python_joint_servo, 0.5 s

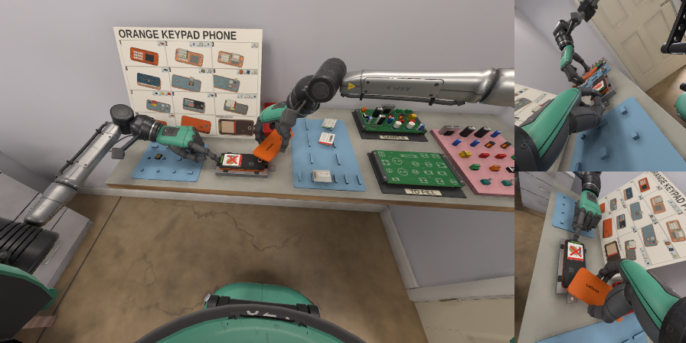R joints 104 35 -106 100 -90 44 -173, 506 2 63, -2 -4 -100, 52 85 -5, 51, tips 15 13 125, 24 80 125, 6 80 125, -10 43 56, -22 42 51. L joints 34 44 -22 80 109 -84 -83, 484 213 -3, 1 -43 -90, 1 90 -43, 0, tips 33 -78 94, 29 -107 122, 6 -40 64, -10 -38 59, -22 -37 55. Torso joints 242. Base. Head 5 46. Camera 132 10 431, 59 6 -80, 8 -100 -1
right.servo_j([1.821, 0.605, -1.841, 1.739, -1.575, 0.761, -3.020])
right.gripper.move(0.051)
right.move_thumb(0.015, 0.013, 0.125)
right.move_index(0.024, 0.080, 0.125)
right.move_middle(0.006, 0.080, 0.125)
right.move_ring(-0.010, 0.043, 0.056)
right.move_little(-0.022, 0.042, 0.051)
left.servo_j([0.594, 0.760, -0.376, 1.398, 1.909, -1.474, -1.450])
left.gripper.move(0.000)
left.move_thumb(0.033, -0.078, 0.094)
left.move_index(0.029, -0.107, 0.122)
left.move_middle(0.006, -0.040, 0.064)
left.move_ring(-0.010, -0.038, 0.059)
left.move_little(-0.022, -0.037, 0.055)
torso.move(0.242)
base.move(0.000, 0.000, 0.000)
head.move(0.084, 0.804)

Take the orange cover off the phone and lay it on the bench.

right.servo_j([1.897, 0.895, -1.827, 2.079, -1.824, 0.669, -2.700])
right.gripper.move(0.036)
right.move_thumb(0.019, 0.057, 0.110)
right.move_index(0.022, 0.058, 0.121)
right.move_middle(0.006, 0.057, 0.118)
right.move_ring(-0.011, 0.042, 0.056)
right.move_little(-0.021, 0.041, 0.052)
left.servo_j([0.594, 0.758, -0.395, 1.425, 1.880, -1.448, -1.422])
left.move_thumb(0.033, -0.079, 0.095)
left.move_index(0.028, -0.124, 0.115)
left.move_middle(0.005, -0.040, 0.064)
left.move_little(-0.021, -0.037, 0.055)
